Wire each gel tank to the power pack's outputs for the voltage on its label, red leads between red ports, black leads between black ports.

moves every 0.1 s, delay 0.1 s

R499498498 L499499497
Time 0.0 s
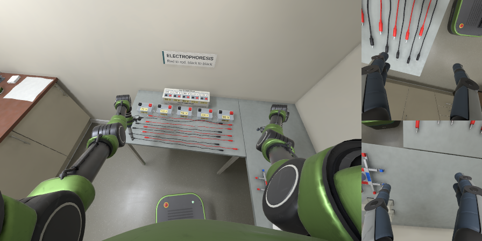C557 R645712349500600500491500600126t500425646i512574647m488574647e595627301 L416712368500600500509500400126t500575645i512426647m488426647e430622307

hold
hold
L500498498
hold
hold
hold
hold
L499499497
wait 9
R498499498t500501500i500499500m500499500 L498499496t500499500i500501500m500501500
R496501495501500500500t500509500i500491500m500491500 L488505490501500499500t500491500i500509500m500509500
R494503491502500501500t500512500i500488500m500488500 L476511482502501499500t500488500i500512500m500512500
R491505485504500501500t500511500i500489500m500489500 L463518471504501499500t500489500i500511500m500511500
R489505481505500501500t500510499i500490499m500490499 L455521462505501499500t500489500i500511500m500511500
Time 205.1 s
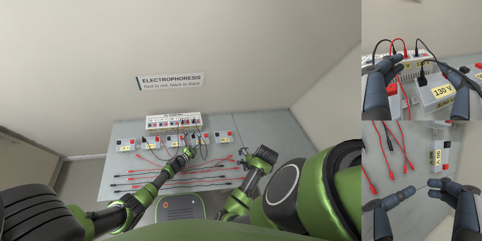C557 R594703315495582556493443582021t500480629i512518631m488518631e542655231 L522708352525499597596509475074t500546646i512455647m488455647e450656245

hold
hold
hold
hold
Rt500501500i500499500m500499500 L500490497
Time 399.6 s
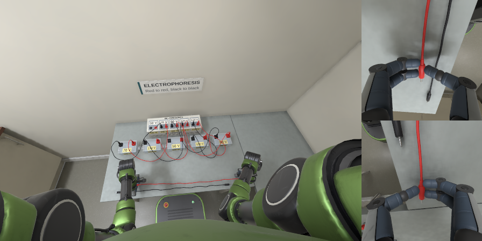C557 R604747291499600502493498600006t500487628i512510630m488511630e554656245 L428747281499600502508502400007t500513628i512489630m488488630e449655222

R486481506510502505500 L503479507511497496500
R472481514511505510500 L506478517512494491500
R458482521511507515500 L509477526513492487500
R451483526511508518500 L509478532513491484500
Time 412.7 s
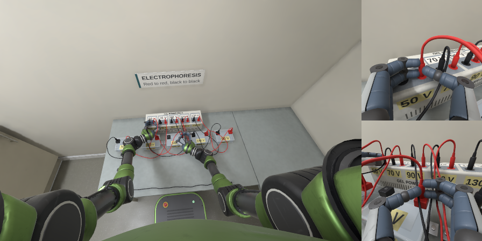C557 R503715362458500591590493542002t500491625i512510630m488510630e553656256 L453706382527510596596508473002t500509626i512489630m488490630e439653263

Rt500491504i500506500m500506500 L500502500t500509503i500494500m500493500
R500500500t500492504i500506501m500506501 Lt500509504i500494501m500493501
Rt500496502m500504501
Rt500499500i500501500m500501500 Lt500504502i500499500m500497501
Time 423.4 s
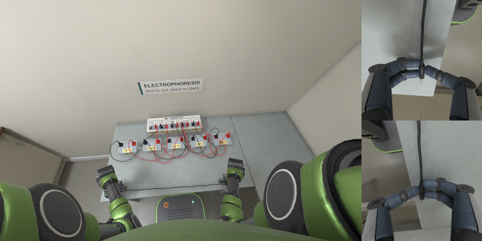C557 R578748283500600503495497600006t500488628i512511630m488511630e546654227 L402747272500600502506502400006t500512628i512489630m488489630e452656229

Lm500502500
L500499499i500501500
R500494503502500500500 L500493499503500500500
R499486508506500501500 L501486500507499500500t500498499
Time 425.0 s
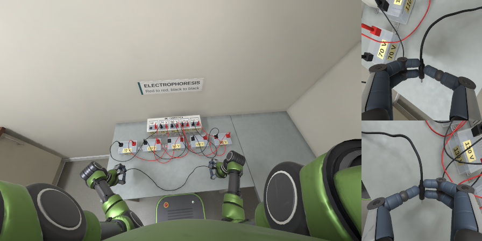C557 R548732307462585536523471593006t500488628i512511630m488511630e548654226 L411729301525583550541537417006t500512628i512489630m488489630e452656231

R458484525510508519500 L515479540516489485500
R458484524510509519500 L516479541516489485500
R457484524510509519500 L516478541516488485500
R456484524510510519500 L517478541516488485500
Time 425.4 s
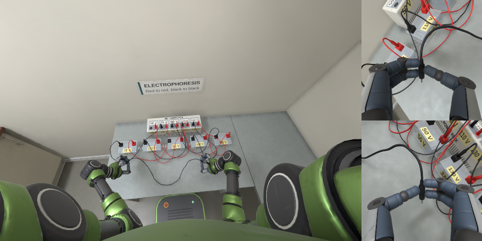C557 R534726316449571549539468586006t500488627i512511631m488512630e549653225 L416722315531567567558543431006t500512628i512489630m488489630e450656232

R456485524511510519500 L518477542516488486500
R456486523511510519500 L518477543516487486500
R456486523511510518500 L519478544516487486500
R455486524510510518500 L520478544515487485500
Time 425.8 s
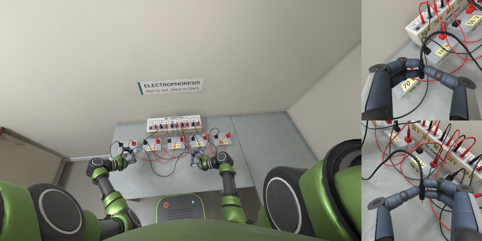C557 R519721325442552563555468577006t500488627i512511631m488512630e553653224 L422714330530548582574543448006t500512628i512489630m488489630e449656233

R455486525510510518500 L521480545515487486500
R456486525510511518500 L521481546514486486500
R457487526509511518500i500497498m500497499 L521484547514485486500
R459488527508511517500 L522485547514485486500
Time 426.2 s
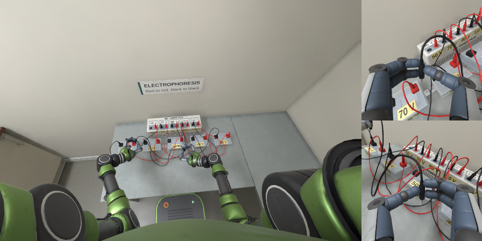C557 R503715334442532575570473566006t500488627i512511631m488512630e557654228 L428706346523529593587537467006t500512628i512489630m488489630e448656233

R461489530508510516500 L523488548513485486500
R463490533507510515500 L524490549513485486500
R465491537507510515500 L525495551512484486500
R466492540506511515500 L525500552511484487500
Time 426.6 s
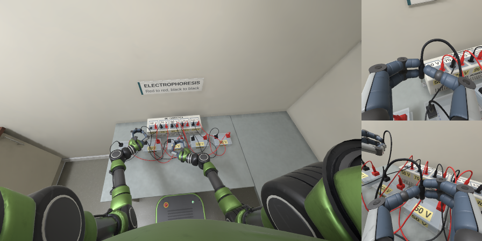C557 R490711345447514584582482554006t500488627i512511630m488512630e558656238 L435701363509511599596524489006t500512628i512489630m488489630e445656237

R472498535505509512500 L522505544508487489500
R480505527503507508500 L517507532505490493500
R490507515501504504500 L510505517502494496500
L506502506
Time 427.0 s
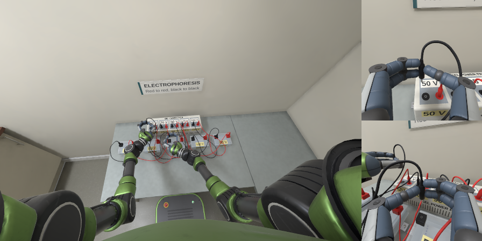C557 R480710357456501590589491544006t500488627i512511630m488512630e552656252 L442701378493501600599511507006t500512628i512489630m488489630e443656248

R500500500500501501500
hold
hold
R500500500
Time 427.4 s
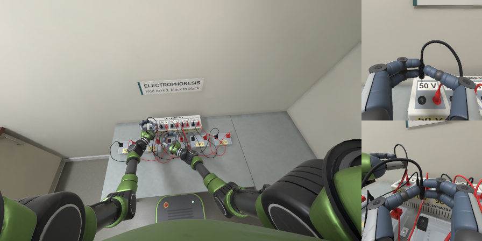C557 R479711359458500591590493542006t500488627i512511630m488512630e550656256 L444702380491500600599509509006t500512628i512489630m488489630e443655250

hold
hold
hold
hold
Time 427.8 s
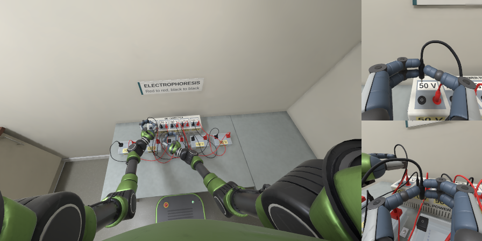C557 R479711359458500591590493542006t500488627i512511630m488512630e550656256 L444702380491500600599510509006t500512628i512489630m488489630e443655250

R501499497 L501498498
L501497498
hold
R500499499
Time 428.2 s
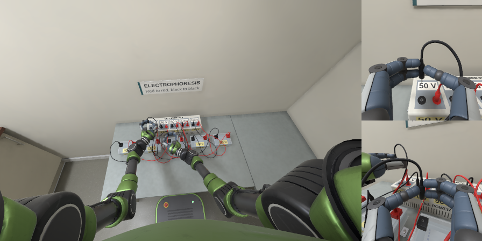C557 R479711359458500591590493542006t500488627i512511630m488512630e550656256 L444702380491500600599510509006t500512628i512489630m488489630e443655250

hold
hold
R500501499 L501501499
R500507499e499507501 L501507499e500507502
R500515499e499516501 L501515499e500516502
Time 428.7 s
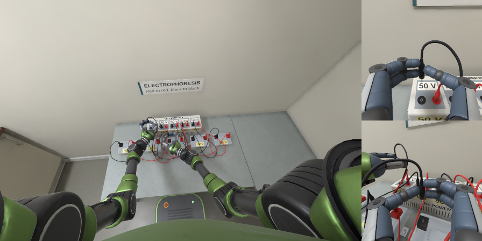C557 R479711359458500591590493542006t500488627i512511630m488512630e550656256 L444702380491500600599510509006t500512628i512489630m488489630e443655250

R501524499e499524502 L500524499e500523502
R501528499e499526503 L500528499e499526503
R501527499t500503499e499526502 L500527499e500526502
R500520499e501525499 L500520499e500525499
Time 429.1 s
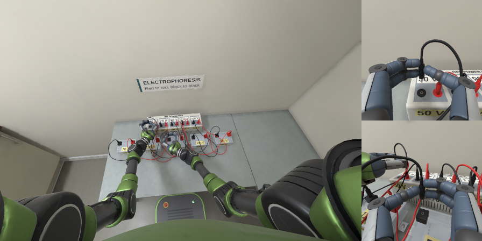C557 R479712359458500591590493542006t500488627i512511630m488512630e550655256 L444703380491500600599510509006t500512628i512489630m488489630e443654250

R500511499e501517498 Le500517499
L500503499
L501500499
hold
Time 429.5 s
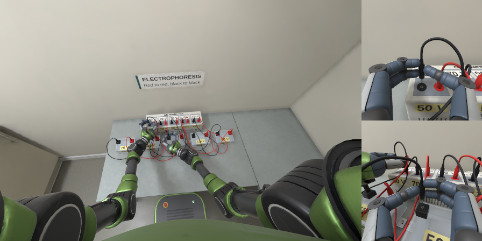C557 R479711358458500591590493542006t500488628i512511630m488512630e550656255 L444701380491500600599510509006t500512628i512489630m488489630e443655250

hold
hold
R500503500501500501500 L500503500499500500500
R500506500502500502500 L500507501497500500500
R500508500503500502500 L500509501
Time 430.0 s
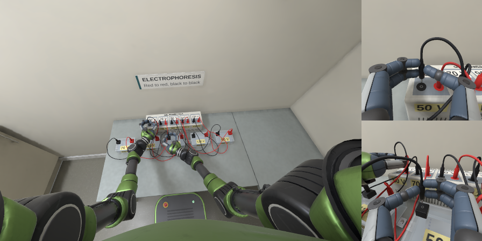C557 R479711359458500591590493542006t500488628i512511630m488512630e550656256 L444702380491500600599510509006t500512628i512489630m488489630e443655250

R500508500 L500509501497500501500
R500508500 L500507500
R500507500 L501505499497500500500
L501503498
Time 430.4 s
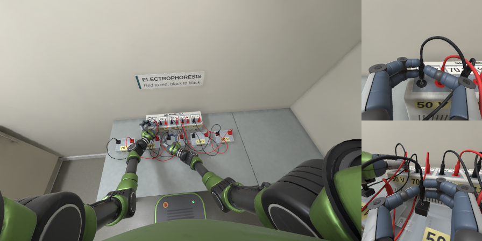C557 R479714359458497591591494542006t500488628i512511630m488512630e548655260 L444705381491504600599510509006t500512628i512489630m488489630e443655252

R501503498 L501501498496499499500
L501501498496499500500
L501501498496500500500
hold
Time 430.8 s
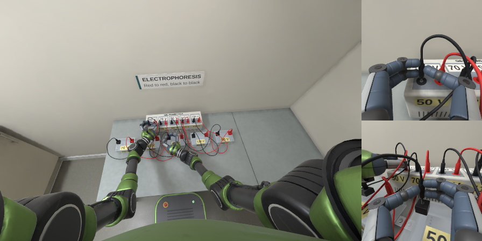C557 R479715359458497591590494542005t500488628i512511630m488511630e547655262 L444706381490508599599510509006t500512628i512489630m488489631e443655251

hold
hold
hold
R502498498
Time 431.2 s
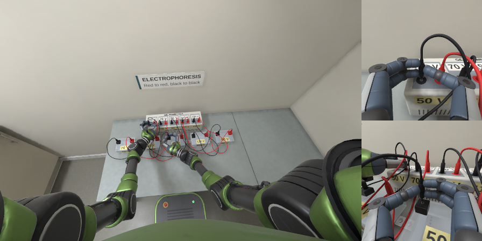C557 R479715359458497591590494542005t500488628i512511630m488511630e547655262 L444706381491510599599510508005t500511628i512489630m488489631e443655250

R503496496 L500500499
hold
Rt500501500i500498499
R501498499
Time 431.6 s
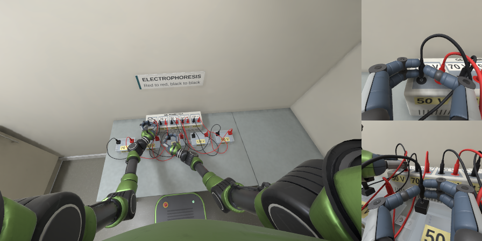C557 R479714358458497591590494542005t500489628i512511630m488511630e548655260 L444706381491510599599510508005t500511628i512489630m488489630e443655250

hold
hold
hold
hold
hold
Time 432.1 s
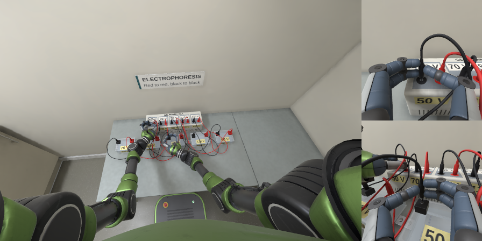C557 R479714358458497591590494542005t500488628i512511630m488511630e548655259 L444706381491510599599510508005t500511628i512489630m488489630e443655250

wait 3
R501502499
R501504499
R501505499
R501505499
R501504499
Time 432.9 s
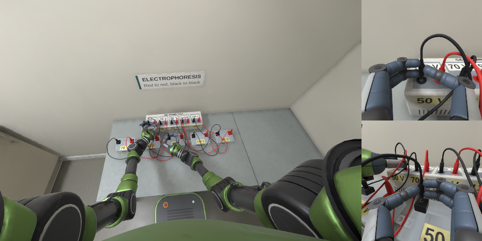C557 R479715358458497591590494542005t500488628i512511630m488510630e548655260 L444706381491510599599510508005t500511628i512489630m488489630e443655250

hold
hold
Rt500503499i500497499m500498499
hold
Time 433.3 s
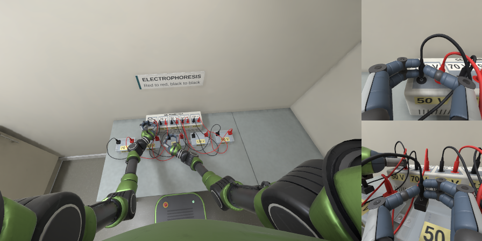C557 R480716358458497591590494542005t500488628i512511630m488510630e547655262 L444706381491510599599510508005t500511628i512489630m488489630e443655250

Ri500496498m500497499
R500501499t500507495i500493496m500494497 L500501499t500493497i500506498m500507497
R500502500t500513491i500489493m500490494 L500502499t500488493i500510495m500511494
R500505500t500515489i500487492m500488493 L501504499t500486490i500512493m500513492
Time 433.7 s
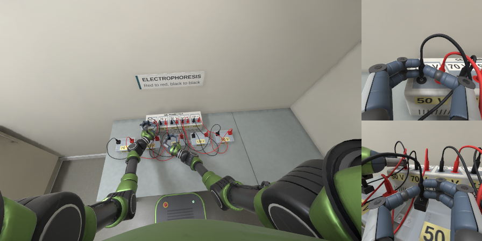C557 R479716358458497591590494542004t500489627i512511631m488510630e547655262 L444706381491510599599510508004t500511627i512489630m488489630e443655250

R500507500t500513491 L501507499i500513493
R501509500 L501508499t500487491
R501509499 L500510499
R501511499500500500500 L500511499
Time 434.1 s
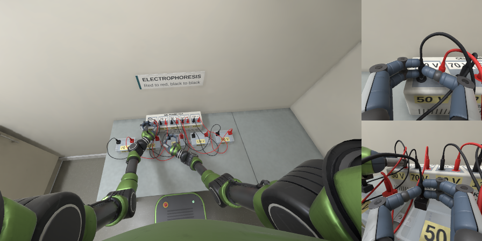C557 R479717359458496590590494542002t500491626i512511631m488510630e546654265 L444708381491509599599510508002t500509626i512489630m488489630e443655252

R501513499 L500513499
R501511500 L500512500
hold
R501510500
